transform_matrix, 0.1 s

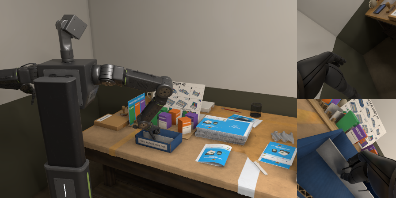R 327 -403 832, 4 -22 -97, 95 -30 11, 0, tips 13 33 104, 20 46 105, 5 45 106, -9 36 47, -18 35 43. L 393 461 1042, 18 16 -97, -98 9 -17, 81, tips 12 10 103, 17 -89 104, 3 -90 106, -11 -91 102, -24 -88 86. Base. Camera -1288 -698 1672, 93 19 -33, 19 -98 -3
right matrix: 0.314 0.948 0.044 0.327 0.929 -0.298 -0.218 -0.403 -0.194 0.109 -0.975 0.832; gripper: 0.000; thumb: 0.013 0.033 0.104; index: 0.020 0.046 0.105; middle: 0.005 0.045 0.106; ring: -0.009 0.036 0.047; little: -0.018 0.035 0.043
left matrix: -0.059 -0.982 0.180 0.393 -0.984 0.088 0.157 0.461 -0.170 -0.168 -0.971 1.042; gripper: 0.081; thumb: 0.012 0.010 0.103; index: 0.017 -0.089 0.104; middle: 0.003 -0.090 0.106; ring: -0.011 -0.091 0.102; little: -0.024 -0.088 0.086
base: 0.000 0.000 0.000

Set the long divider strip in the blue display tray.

right matrix: 0.314 0.948 0.042 0.327 0.929 -0.298 -0.218 -0.404 -0.194 0.108 -0.975 0.831; thumb: 0.013 0.032 0.104; index: 0.020 0.047 0.105; middle: 0.006 0.046 0.106; ring: -0.009 0.035 0.047
left matrix: -0.059 -0.982 0.179 0.393 -0.984 0.088 0.157 0.461 -0.170 -0.167 -0.971 1.042; gripper: 0.080; thumb: 0.013 0.010 0.103; middle: 0.003 -0.090 0.105; little: -0.024 -0.088 0.085
